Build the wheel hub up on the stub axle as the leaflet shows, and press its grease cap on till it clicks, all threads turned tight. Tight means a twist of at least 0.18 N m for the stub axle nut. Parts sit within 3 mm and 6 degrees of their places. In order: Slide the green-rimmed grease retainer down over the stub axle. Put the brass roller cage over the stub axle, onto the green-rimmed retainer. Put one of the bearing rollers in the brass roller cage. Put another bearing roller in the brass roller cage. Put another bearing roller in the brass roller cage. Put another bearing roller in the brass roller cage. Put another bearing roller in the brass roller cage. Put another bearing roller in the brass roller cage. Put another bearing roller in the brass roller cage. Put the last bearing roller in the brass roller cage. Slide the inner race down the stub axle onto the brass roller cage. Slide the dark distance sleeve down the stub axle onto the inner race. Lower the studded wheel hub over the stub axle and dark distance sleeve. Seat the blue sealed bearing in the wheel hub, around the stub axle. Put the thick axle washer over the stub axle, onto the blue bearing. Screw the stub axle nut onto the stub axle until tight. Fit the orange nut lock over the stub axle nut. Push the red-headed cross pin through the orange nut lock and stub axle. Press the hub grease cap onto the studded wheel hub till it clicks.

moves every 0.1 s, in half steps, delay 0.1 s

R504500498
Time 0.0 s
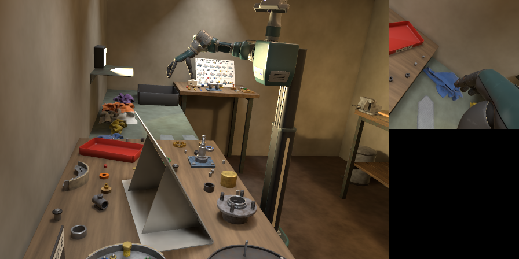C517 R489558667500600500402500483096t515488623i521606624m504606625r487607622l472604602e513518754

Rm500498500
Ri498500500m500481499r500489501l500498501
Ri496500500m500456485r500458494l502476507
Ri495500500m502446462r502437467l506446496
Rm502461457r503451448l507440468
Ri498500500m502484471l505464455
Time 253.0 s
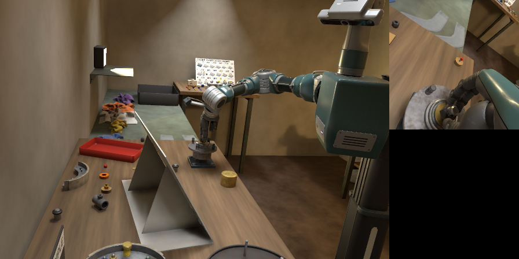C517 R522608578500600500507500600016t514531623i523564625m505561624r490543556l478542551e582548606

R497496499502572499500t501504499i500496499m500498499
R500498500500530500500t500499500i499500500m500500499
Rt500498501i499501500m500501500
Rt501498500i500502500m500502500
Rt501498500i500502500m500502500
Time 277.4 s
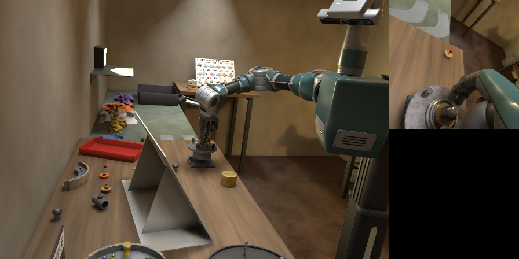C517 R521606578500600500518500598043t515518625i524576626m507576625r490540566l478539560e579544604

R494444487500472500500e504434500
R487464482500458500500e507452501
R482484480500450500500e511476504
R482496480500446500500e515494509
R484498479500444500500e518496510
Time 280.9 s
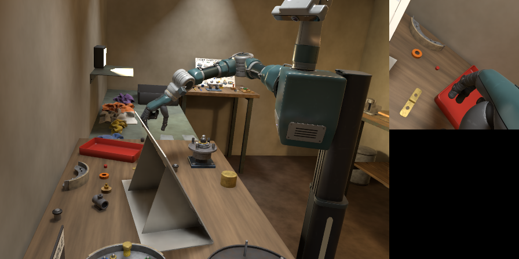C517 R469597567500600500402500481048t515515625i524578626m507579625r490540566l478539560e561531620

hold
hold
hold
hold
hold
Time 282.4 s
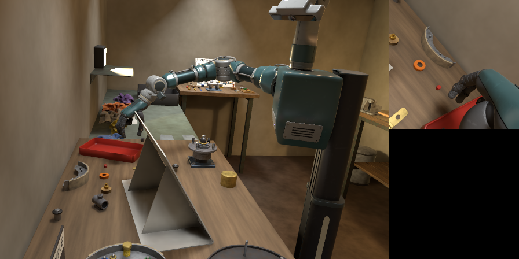C517 R445606561501600500415500447048t515515625i524578626m507579625r490540566l478539560e540537611

R432546417499442503500
R453544401499444503500e426558395
R470542395499446503500e432546388
R484534402502454504500
R494530413501462502500
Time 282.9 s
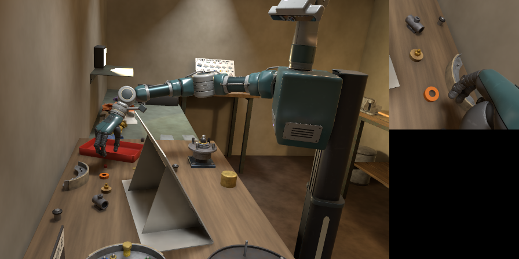C517 R430617538500600499451499413048t515515625i524578626m507579625r490540566l478539560e518552585

R498530437501474502500
R500530456501482502500
R502520479
hold
hold
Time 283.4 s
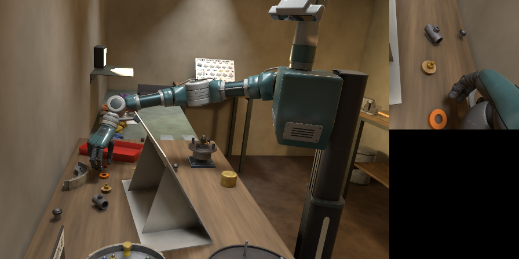C517 R430624526500600500467499405048t515515625i524578626m507579625r490540566l478539560e512558569

R502496499500500500500
hold
R503498497
R504500498
R504512498
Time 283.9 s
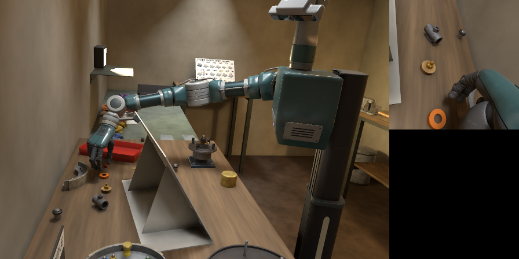C517 R429624526500600499467499405048t515515625i524578626m507579625r490540566l478539560e512558568

R504524498
R504530498
R504530498
R505526498
R504522498
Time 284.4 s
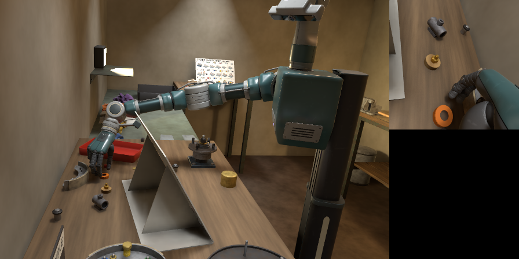C517 R430631527500600499467499405048t515515625i524578626m507579625r490540566l478539560e512561565

R504516498
R503512497
R503506497
hold
hold
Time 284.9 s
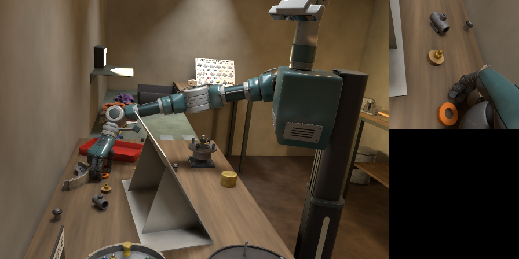C517 R429634527500600499467499406049t515515625i524578626m507579625r490540566l478539560e512563562

Rt500505500i500497500m500498500
Rt500510500i500491500m500492500
R505500498t500513500i500488500m500488500
Rt500502499i500499499m500498500
Rt500507498i499497499m500498499r500500499l501500499
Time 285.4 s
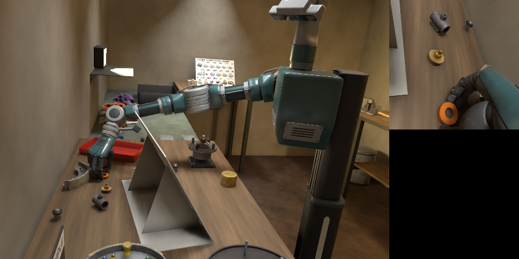C517 R430634527500600500467500406032t515523625i524569626m507569625r490540566l478539560e512563562

Rt501511498i499495499m499497499r500500497l501500497
Rt501513498i499493499m499495499
Rr500500497l501500497
Ri499493498m500497499r500500497l501501497
Rr500500497
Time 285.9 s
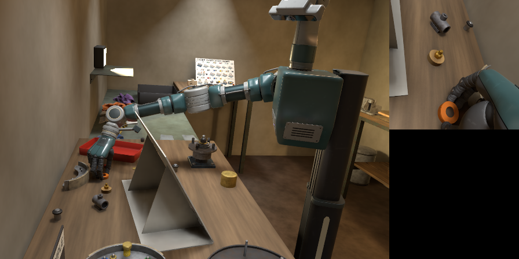C517 R430634527500600500467500405028t515526624i523570625m506568624r490540562l479539556e512563562

Rr500500497l500500498
R504496498r500500497l500500498
R504482500
R506466504
R513452525501502502500i500493499r500501498l500501499e510470557
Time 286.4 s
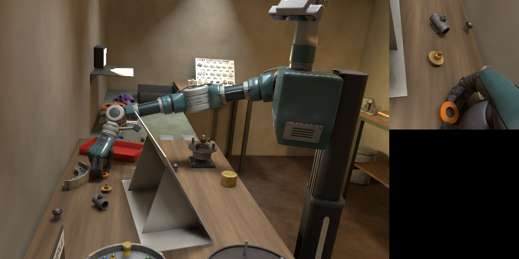C517 R430632527500600500467500405028t515525624i523569625m506568624r490540558l479540553e512563563

R522450549500504500500
R534454581500508500500
R542462597498510501500r499501499l500501499
R549464608500510500500e556478600
R556466604499510498500e563478592
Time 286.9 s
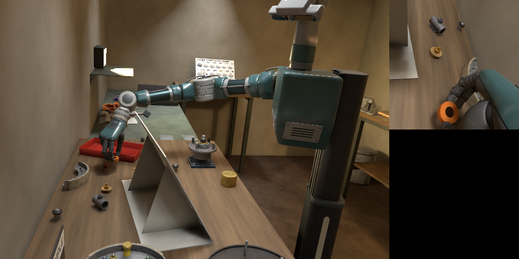C517 R436621545499600499462499408028t515526624i524569625m506568624r490541556l478541551e519556585

R568464597499510498500t501510498r500502499e574476592
R580464589500510500500e585478591
R593464579500510500500e594474587
R601468568499510498500e603474578
R607468557499510498500
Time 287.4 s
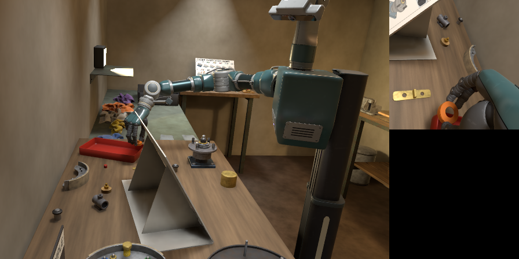C517 R456613569499600499453499412028t515526624i524569625m506568624r490543556l478541551e540550610

R612468548502510499500
R616468538502510499500
R620466527499510498500
R621468516499510498500
R623468506499510498500
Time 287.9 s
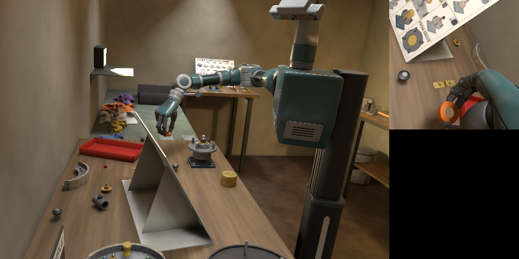C517 R485604580499600499445499416028t515526624i524569625m506568624r490543556l478541551e570544625

R619470497499508498500
R614472490499508498500t503510498i498492498m500498500
R601476490501508497500
R585482490501506497500e588490491
R564494491500504500500e568496489
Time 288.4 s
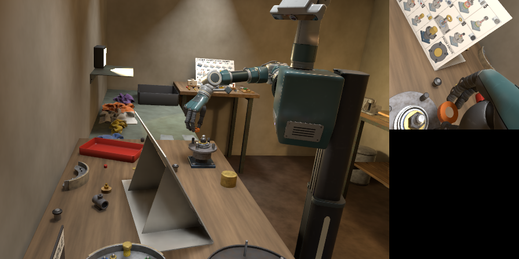C517 R514597580499600500439499421028t516526624i523569625m506568625r490543556l478541551e600539627

R545504493e551498492
R524506496499502498500e529498496
R510504498e511498500
Rt500510497e500500500
hold
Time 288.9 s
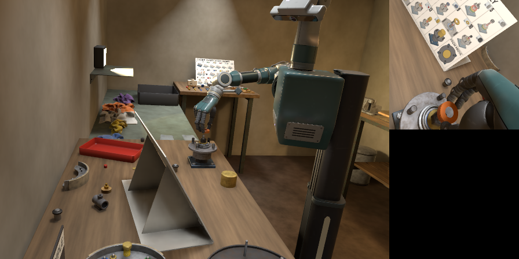C517 R522598579499600499437499422028t516526624i523569625m506568625r490543556l478541551e611538625

hold
R501504497502500504500
R499510498501500508500
R499512498502500510500
R500510500503500507500
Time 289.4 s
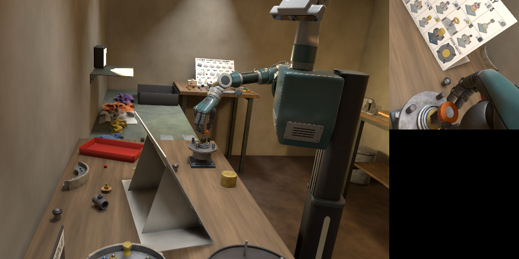C517 R521599579496600500437497422028t515526624i523569625m506568625r490543556l478541551e612538625

R501506497502500505500
hold
hold
hold
R501502497501500497500
R500504496
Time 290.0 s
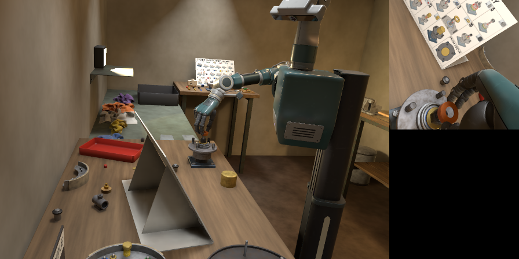C517 R521601579493600501437496422028t515526624i523569625m506568625r490543556l478541551e613538625

R498506496501500497500
R498506496
R501506497
R501506497
R501504497
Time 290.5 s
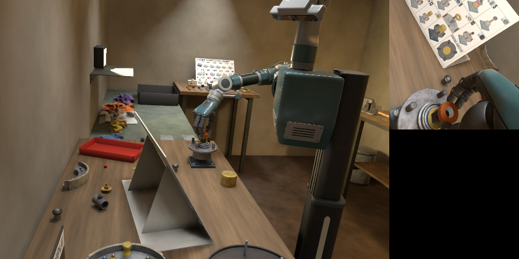C517 R521602579495600502437498422028t515526624i523569625m506568625r490543556l478541551e611538625

R501502497
hold
hold
R503506497
R503514497499500498500
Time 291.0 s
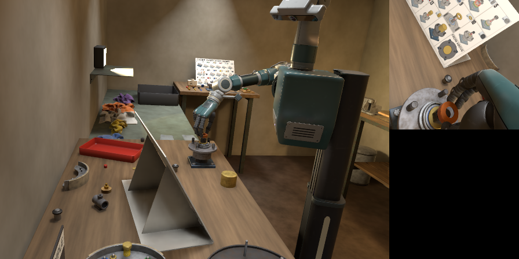C517 R521603579495600502437498422028t515526624i523569625m506568625r490543556l478541551e611538625

R501518497
R499516498
R501512497
R503510497t501507499i499494499
Rt500503500i500498500m500499500
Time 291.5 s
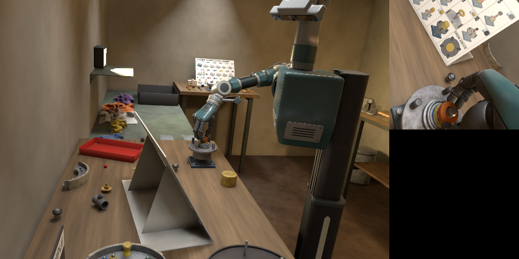C517 R521607579496600501437498422028t515526624i523569625m506568625r490543556l478541551e610538626

Rt500499500i500501500m500501500
Ri500501500m500502500
Rt500498500i500502500m500502500
Rt500498500i500502500m500503500
Rt500496500i500504500m500504500
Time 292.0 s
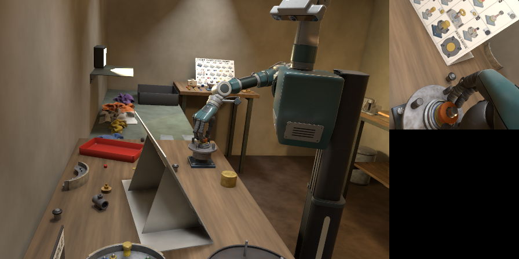C517 R521608579496600501437498422032t514523624i524571626m506570625r490543556l478541551e610538626

Rm500504500r500499502l500499502
Rt501497500m500503500r500498506l501498505
Rr500499504l500499504
Rr500497504
Rr500498504l500500502
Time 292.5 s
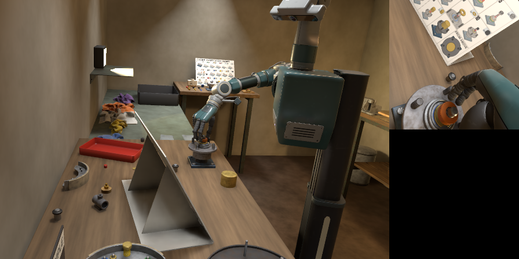C517 R521608579496600501437498422041t515519624i524575626m506575625r490542560l478540555e610538626

hold
hold
R501484497r500500502l500500502
R501468497
R501456497r500501501
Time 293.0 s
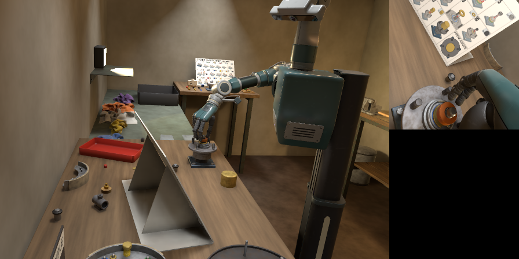C517 R521606579496600501437498422041t515519624i524575626m506575625r490539565l478540558e610538626

R503456497r500501501l501500501
R501470497
hold
hold
Rl500499500
Rm500501500
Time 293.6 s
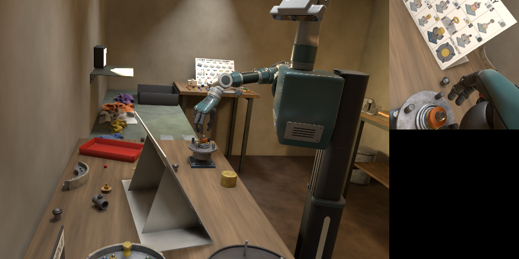C517 R521599579496600501437498422041t515519624i524575626m506575625r490540566l479539559e612538625

Rt500496501i500505501m500496498
Rt499487502i497515502m499483488
Rt500477501i495524500m499471469
Rt500475498i494523497m500476459
Rt500483497i494514496m501488469
Rt500491498m501498483
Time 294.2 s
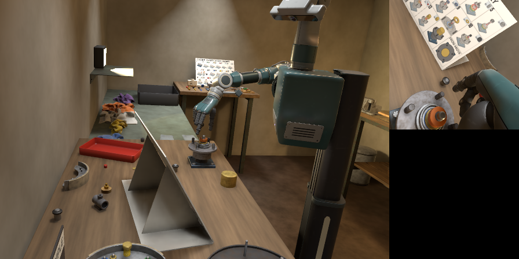C517 R521599579496600501437498422061t515496625i519600626m505546593r490540566l479539559e612538625

Rm501500492
hold
R501500502503498501500t500503501i500497501
R493504523503494503500t500509502i500492501
R483512549505488506500t500514501i500488500
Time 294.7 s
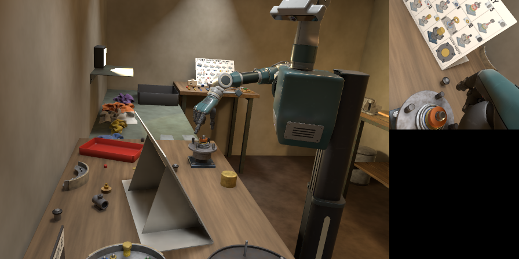C517 R521599579496600501438498422070t515488623i515602625m506544574r490540566l479539559e612538625

R473520576507484510500t500513500i500490497
R468524594510480513500t500509495i500491490
R468526609511474515500t500509490i501489483
R470530614510472517500t501511484i501490486
R477532620511470519500t501509486i501490492
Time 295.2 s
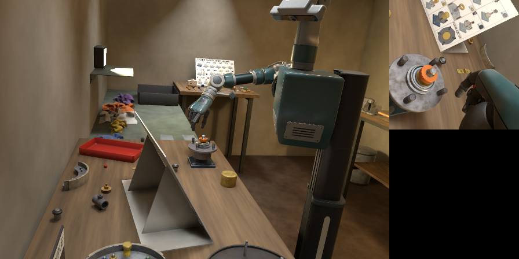C517 R514604600486599506451499413040t515508620i515582615m506544574r490540566l479539559e608538626

R488536619512468521500t501511492i501490498
R506540616512462526500t501510497i501495500
R524544606511460528500t500505499i500495500
R543544581509460529500i500497500
R554544557506462528500
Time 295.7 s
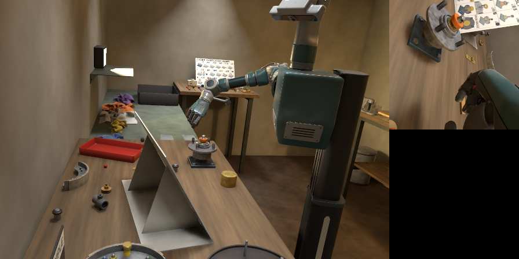C517 R512614630465593506479499402018t517523606i517569608m506544574r490540566l479539559e602540627

R551542534505470522500t500502500i500499500
R535538519504480514500t501504500
R516522506501490506500t501500500i500499500
R504508500t501502499i501496499m500500498r500500498l500501499
Rt500499500i500499500m499500500r500500499l501500500
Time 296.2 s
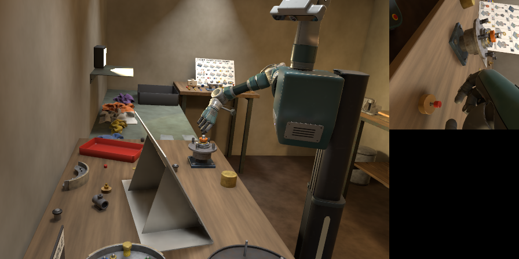C517 R521623639450586499502500400015t517526606i517567608m506544574r490540566l479539559e602541627

R503498497t500503499i500498499m500500499
Rt500501501i500502501m500500501r500500501l500500501
hold
hold
hold
hold
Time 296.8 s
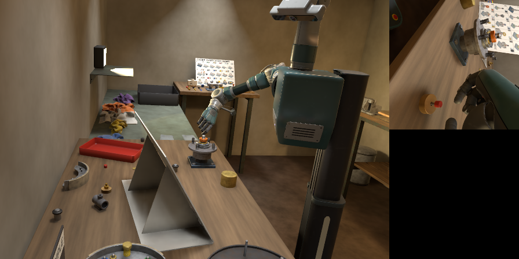C517 R521624639450586499502500400013t517527607i518566608m506544574r490540566l479539560e602541627

R505506491500512500500
R506514484500522500500
R508520483500526500500
R505522487500520500500
R503522492500512500500
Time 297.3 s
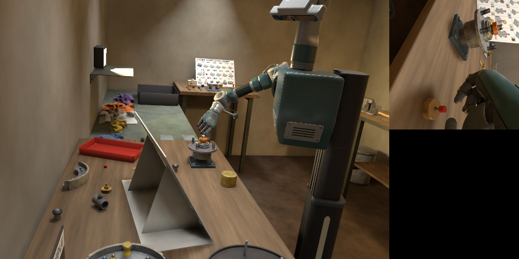C517 R522627637450587506488500401013t517527607i518566608m506544574r490540566l479539560e605540627

R502520495
R500516496
R501512497
hold
hold
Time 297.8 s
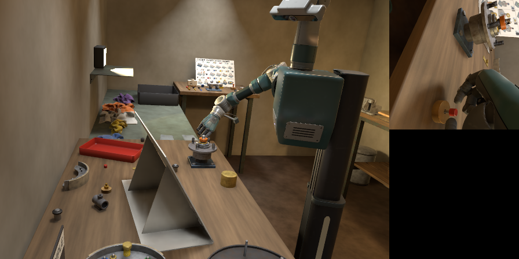C517 R522632637451587507485500401013t517527607i518566608m506544574r490540566l479539560e604540627

hold
Rt500505500i500495500
hold
R501498497i500494500
Rt500502500i501494500
Ri501494500
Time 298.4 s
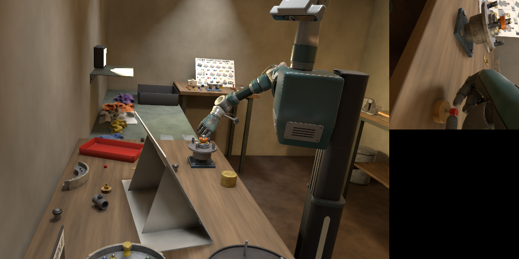C517 R522632637451587508485500401005t517532607i518561608m506544574r490540566l479539560e604540627

Rt500502500i501494500
Rt500503499i500494499
Rt500500499i500499499
Rt501502498i501498498m500500499r500500499l500500499
Rt501504498i501495497m500500497r500500497l501500497
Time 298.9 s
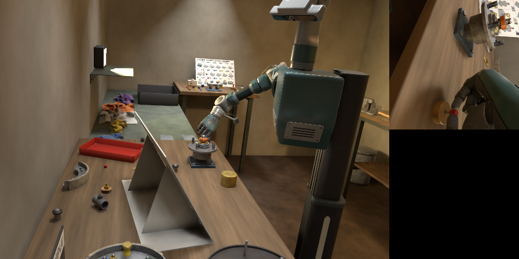C517 R522632637450587508485500401002t517533606i519555608m506544574r490540566l478539560e604540627

Rt501505498i501495497
Rt500505498i501493497m500500497r500500497l501501497
Rt500503499i501495498m500500497r500500497
Rt500502499i501496498m500500497r500500497l500500498
Rm500500497l500500498
